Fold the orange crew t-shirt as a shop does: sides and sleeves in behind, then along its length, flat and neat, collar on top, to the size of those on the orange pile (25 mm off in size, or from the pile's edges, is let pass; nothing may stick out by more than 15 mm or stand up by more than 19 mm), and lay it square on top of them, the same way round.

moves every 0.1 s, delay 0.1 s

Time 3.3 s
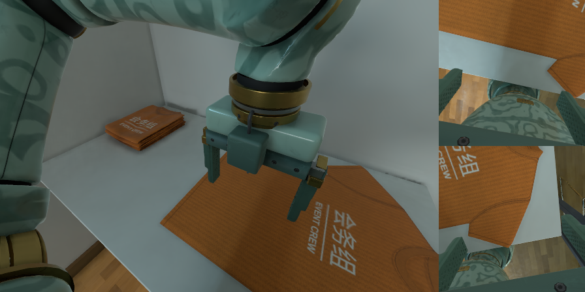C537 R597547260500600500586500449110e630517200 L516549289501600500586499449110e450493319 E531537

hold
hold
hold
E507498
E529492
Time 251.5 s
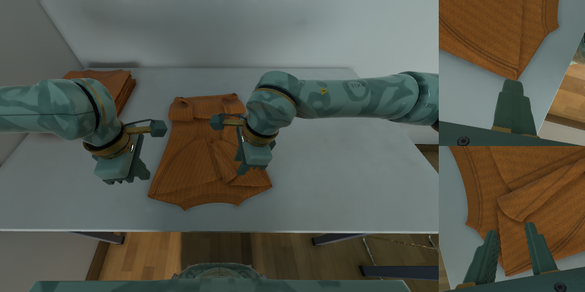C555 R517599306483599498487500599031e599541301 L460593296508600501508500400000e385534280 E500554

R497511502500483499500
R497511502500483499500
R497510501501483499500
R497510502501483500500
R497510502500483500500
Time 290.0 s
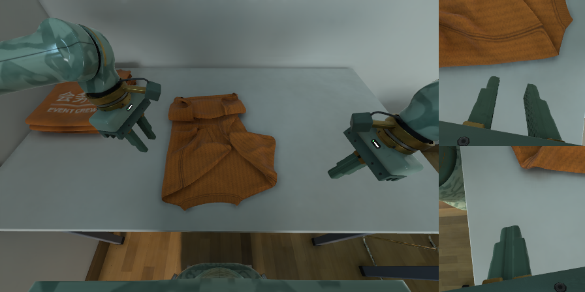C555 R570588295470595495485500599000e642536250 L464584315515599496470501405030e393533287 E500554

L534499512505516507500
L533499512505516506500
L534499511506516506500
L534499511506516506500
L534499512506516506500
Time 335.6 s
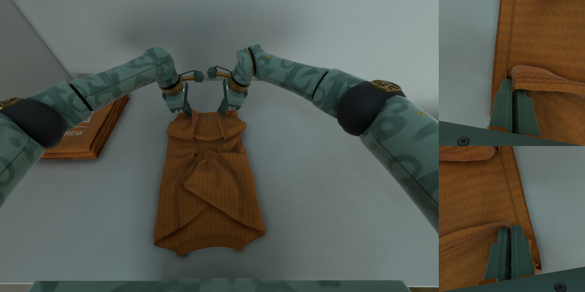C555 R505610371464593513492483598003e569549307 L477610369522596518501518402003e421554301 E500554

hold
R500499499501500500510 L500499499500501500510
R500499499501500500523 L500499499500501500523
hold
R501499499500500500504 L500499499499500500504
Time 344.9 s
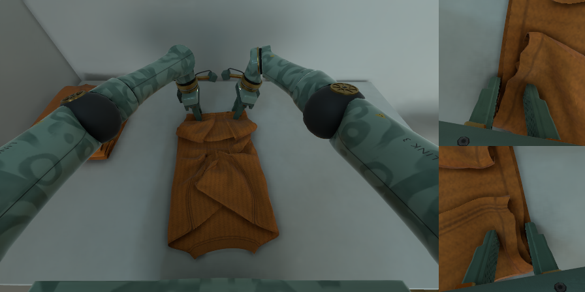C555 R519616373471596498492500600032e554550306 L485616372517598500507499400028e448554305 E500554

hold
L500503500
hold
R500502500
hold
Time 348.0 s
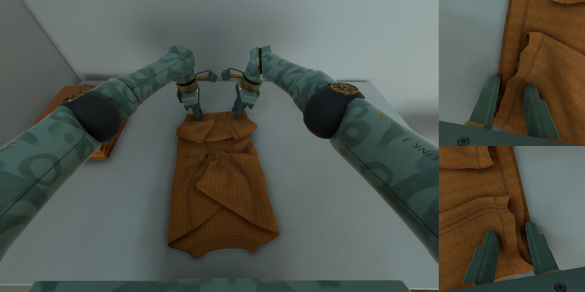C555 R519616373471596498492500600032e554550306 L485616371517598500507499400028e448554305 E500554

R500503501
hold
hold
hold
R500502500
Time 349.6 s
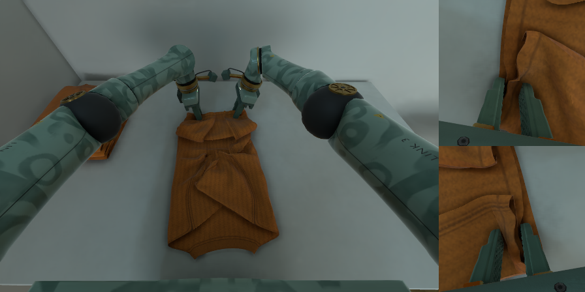C555 R519616373471596498492500600019e554550306 L485616371517598501508499400016e447554305 E500554

hold
R500503501500500500490 L500503501500500500493
hold
R500502500500500500495 L500503500500500500495
R500503500500500500495 L500503500500500500495
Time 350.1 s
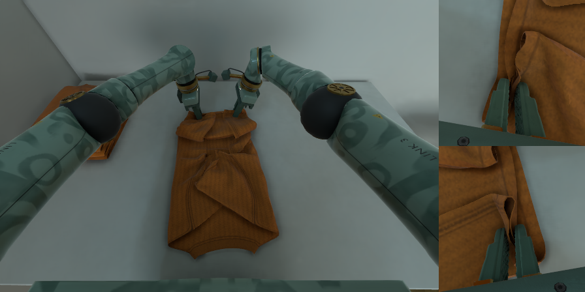C555 R519616373471596498492500600004e553550306 L485616372517598501508500400004e447554305 E500554

hold
hold
hold
R500502500500500500490 L499503500500500500490
hold
R500503500
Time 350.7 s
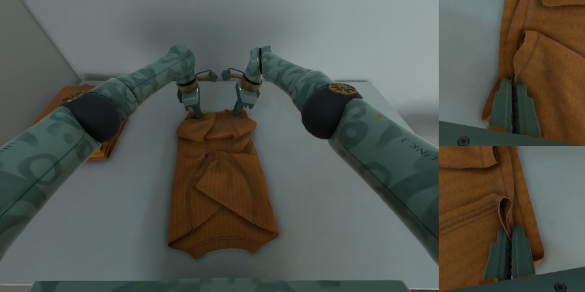C555 R519616374471596498492500600004e553550306 L485616372518598501508499400003e447554305 E500554

hold
hold
hold
hold
R500495498501501500500 L500495497501501501500
R500487495503502500500 L500488494503502501500
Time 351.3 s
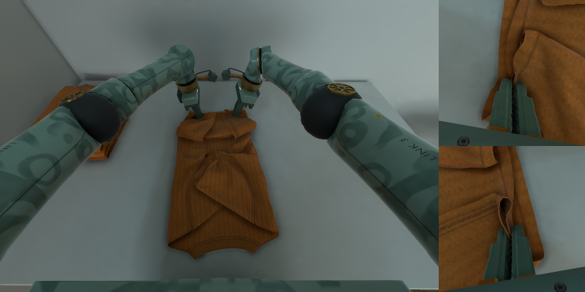C555 R519616373471596498493499600004e557550306 L485615371517599501508500400003e446554305 E500554

R501481492503502501500 L500482492504503500500
R500475489503501501500 L500476489504502500500
R500471489504499501500 L500472488504500500500
R501470489504499501500 L501470488503499500500
R502470489503499501500 L501470488503499500500
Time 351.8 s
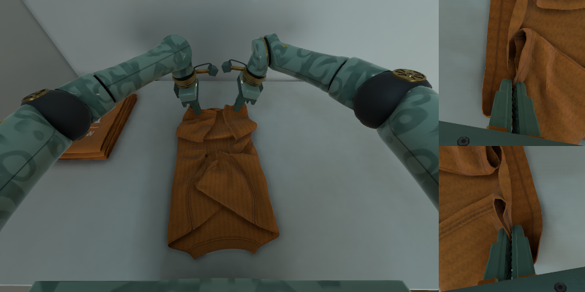C555 R519603369471595506494492599004e577543307 L485603366516598509506508400003e432551304 E500554

R501470489502500500500 L501471489
R500471488502500500500 L501471489502500500500
R501471489503499500500 L501471489503500500500
R501471489503499501500 L501470488503499500500
R501470489503499501500 L501470488503499500500
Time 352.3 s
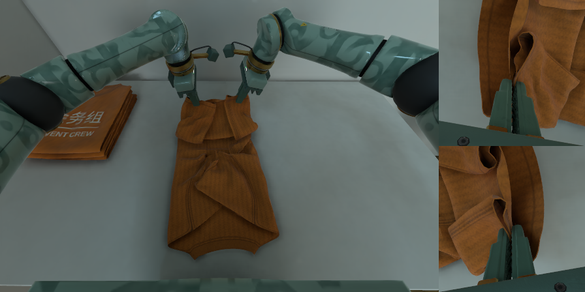C555 R520588363470595510493487599004e587535305 L486588360516598514507513401003e424544304 E500554

R501470489 L501470489503500500500
R501471489502500500500 L501471489503500501500
R500471489503500500500 L501471489502499500500
R500471495504499500500 L501471494503499500500
R500470501505499500500 L500470501505500500500
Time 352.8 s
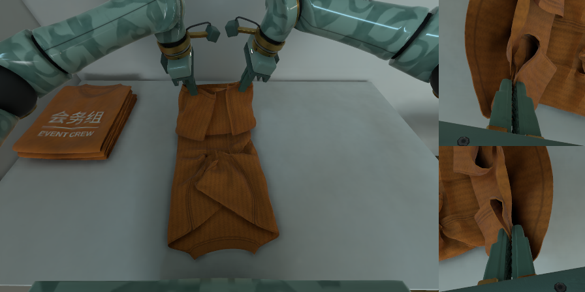C555 R520573359470594515492482598004e592527303 L486573355516597519508518402003e420536303 E500554

R499470506506499500500 L499470505506500501500
R499470506507499501500 L499470506506499501500
R499470506506500501500 L500469505506499501500
R500469506506500501500 L500469505507499500500
R499469506506499500500 L499470506507499500500
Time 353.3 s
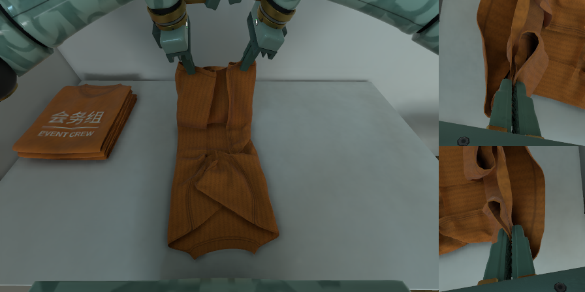C555 R520558362468592525492472596004e592520302 L486557358514594530508529405003e421527303 E500554

R499470506507499500500 L499471506506499501500
R499477509507500501500 L499477509506500501500
R499486513507500501500 L499486513508500501500
R498492516508500501500 L499492516508500500500
R498493517508500500500 L498493516508500500500
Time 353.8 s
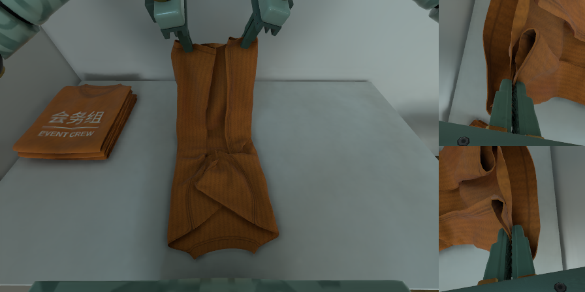C555 R519548367467588535491460591004e590516302 L486547363513590541509540409003e422523303 E500554

R498493516508500501500 L498493516508500501500
R498492515508500501500 L498493515508500501500
R498493516508500501500 L499492516508500501500
R498492516508500500500 L498492515507500500500
R499494510 L499494510505500500500
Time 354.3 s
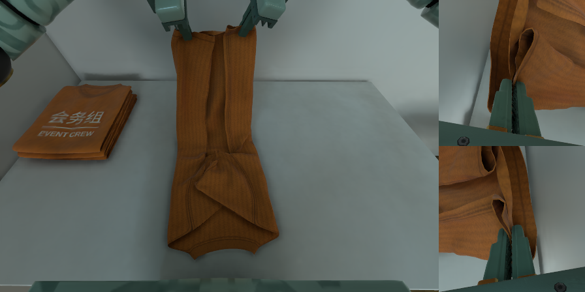C555 R518544376466582546491449585004e588516303 L484544372512585552508551414003e424524303 E500554

R500497504
R500499500501500501500
hold
L500500500
hold
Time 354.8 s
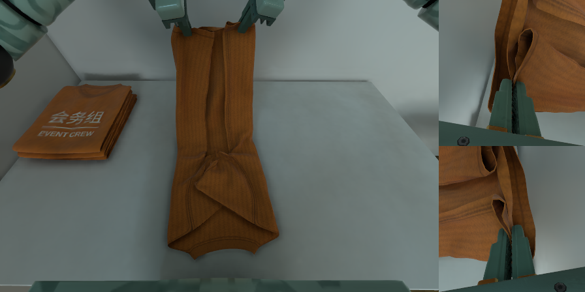C555 R518544377466581548492447584004e588517303 L484543373512584553508553415003e424524303 E500554

hold
hold
hold
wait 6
B496500500
B484499500
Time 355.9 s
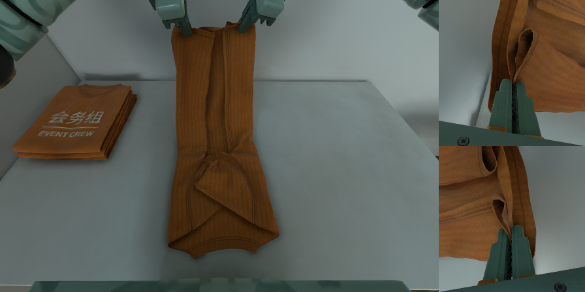C555 R518544377466581547492447584004e588517302 L484543373512584553508553415003e424524303 E500554

B468497500
B455495499
B450494500
L500498498501500500500 B452493502
R501502503 B463496500
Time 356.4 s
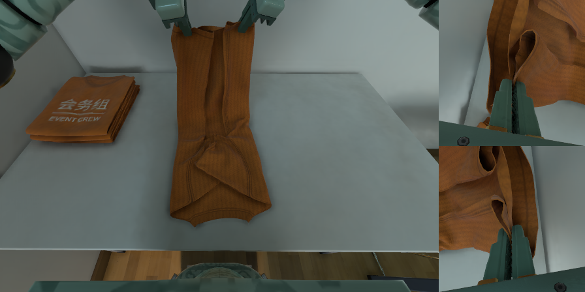C555 R518543377466581548492446584004e588517304 L484543373512583554508553416003e424524305 E500555

B479498499
hold
hold
hold
hold
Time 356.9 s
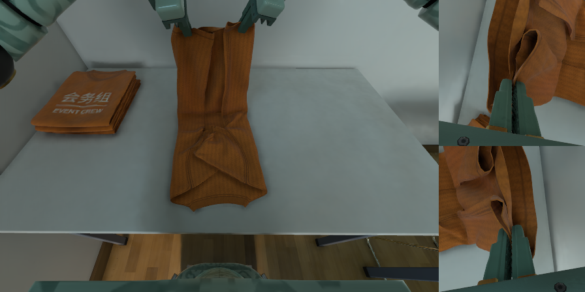C555 R518544377466581547492447584004e588517302 L484543373512584553508553415003e424524303 E500554

hold
hold
hold
hold
hold
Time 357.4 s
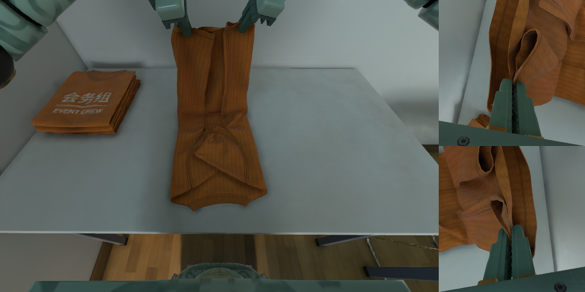C555 R518544377466581548492447584004e588517303 L484543373512584554508553416003e424524303 E500554

hold
R499501490494501499500 L499500491493501499500
R498502480487502499500 L498501482487501498500
R497501475483502499500 L497501477484501499500
R498503474483501499500 L497503476484502499500
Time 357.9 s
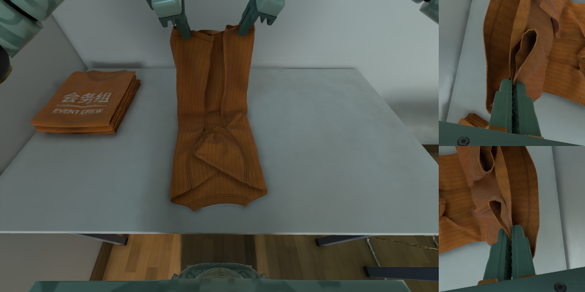C555 R517544371468588536493460591004e586514303 L484544368514590541508540409003e424522303 E500554

R500511474487501499500 L499511475487501499500
R501520473492500499500 L501520473491500499500
R502525471494500499500 L502525471493500500500
R502525470494500500500 L502526470493501500500
R502526471493500500500 L501525470494501500500
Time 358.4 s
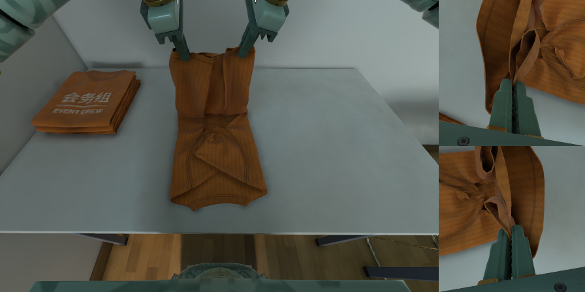C555 R518554357469593522493475597004e591518302 L484554354516595525507525403003e419525302 E500554

R501526471493500500500 L501525471494500500500
R501525471494500499500 L502526471493500500500
R502525471494500499500 L502526471493500499500
R502525471494500500500 L502526471494500499500
R501526471494500500500 L501525471494500500500
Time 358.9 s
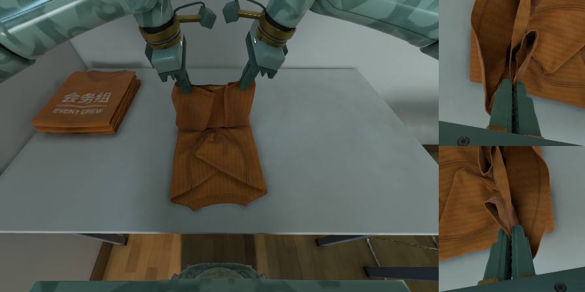C555 R519568342470595512493485599004e598525300 L485567339517597516507515401003e413531300 E500554

R502525471494500500500 L501525471494500500500
R502525471493500500500 L502525471494500499500
R502524472494500500500 L502524472494500499500
R502524473495500499500 L502523473495501500500
R502523474496499499500 L501523474496500500500
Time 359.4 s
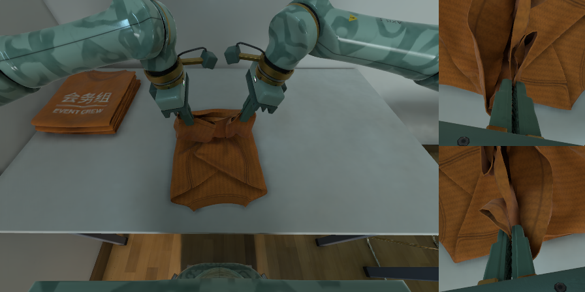C555 R520581328471595503494495600004e603532299 L486581325517598507507505400003e409537298 E500554

R502523474496499500500 L502523474496500500500
R502523474496500500500 L502523474495500500500
R502524474496500500500 L502523474495500500500
R502523474495500500500 L502523474496500499500
R502523474495500500500 L502523474496500499500
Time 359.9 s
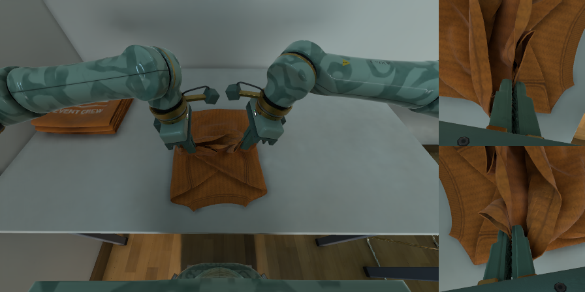C555 R521594315471596496493502600004e607540297 L487593312518598500507498400003e407544297 E500554

R502523474496500500500 L502523474496500500500e499520496
R502522475496500500500 L502521476496500500500
R501513484 L501513484
R500504494 L500505494
hold
